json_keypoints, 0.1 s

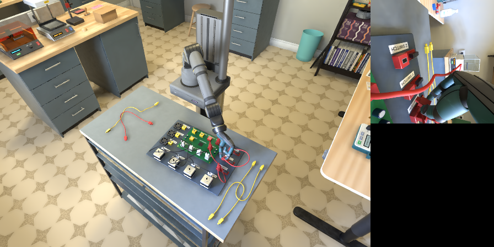R 474 501 909, 61 10 -79, -12 99 4, 3, tips 13 29 104, 13 51 105, 6 37 54. Base. Camera 1003 756 1758, -51 -45 -73, -62 78 -5
{"arm": {"points": [401.0, 488.9, 1004.0, 475.0, 489.5, 908.9, 472.3, 512.5, 909.8], "thumb": [12.7, 28.5, 104.4], "index": [13.0, 51.1, 105.4], "middle": [5.6, 37.5, 54.1]}, "base": [0.0, 0.0, 0.000]}

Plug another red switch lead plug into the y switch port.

{"arm": {"points": [399.4, 488.3, 995.9, 473.2, 490.5, 900.8, 470.9, 510.4, 901.5], "thumb": [13.5, 34.8, 103.0], "index": [14.1, 44.1, 103.2], "middle": [5.6, 37.5, 54.3]}, "base": [0.0, -0.1, 0.000]}
